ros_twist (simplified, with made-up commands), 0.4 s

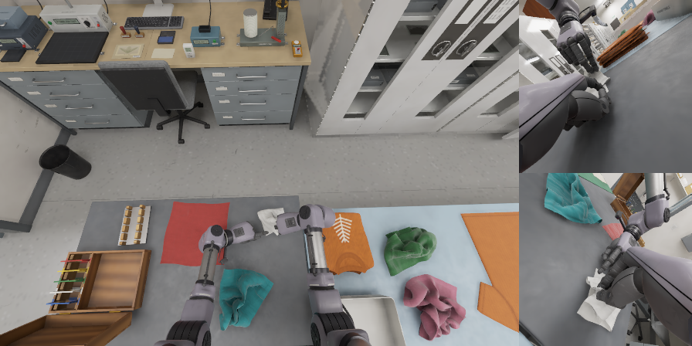R 360 -107 855, 19 9 -98, -24 97 4, 0, tips 15 35 125, 21 50 125, 5 49 125, -12 43 56, -28 40 51. L 339 20 787, 11 -35 -93, -28 89 -37, 0, tips 33 -78 94, 27 -111 121, 5 -40 64, -11 -37 59, -27 -37 55. Base. Camera 220 -2 1737, 41 -1 -91, -3 -100 0

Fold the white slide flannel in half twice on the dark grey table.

right_twist: {linear: {x: 0.018, y: -0.038, z: -0.008}, angular: {x: 0.00, y: 0.00, z: 0.00}}
right_gripper: {position: 0.000}
right_thumb: {thumb_x: 0.000, thumb_y: 0.000, thumb_z: 0.000}
right_index: {index_x: 0.000, index_y: 0.000, index_z: 0.000}
right_middle: {middle_x: 0.000, middle_y: 0.000, middle_z: 0.000}
right_ring: {ring_x: 0.000, ring_y: 0.000, ring_z: 0.000}
right_little: {little_x: 0.000, little_y: 0.000, little_z: 0.000}
left_twist: {linear: {x: 0.000, y: 0.000, z: 0.000}, angular: {x: 0.00, y: 0.00, z: 0.00}}
left_gripper: {position: 0.000}
left_thumb: {thumb_x: 0.000, thumb_y: 0.000, thumb_z: 0.000}
left_index: {index_x: 0.000, index_y: 0.000, index_z: 0.000}
left_middle: {middle_x: 0.000, middle_y: 0.000, middle_z: 0.000}
left_ring: {ring_x: 0.000, ring_y: 0.000, ring_z: 0.000}
left_little: {little_x: 0.000, little_y: 0.000, little_z: 0.000}
cmd_vel: {linear: {x: 0.000, y: 0.000}, angular: {z: 0.000}}
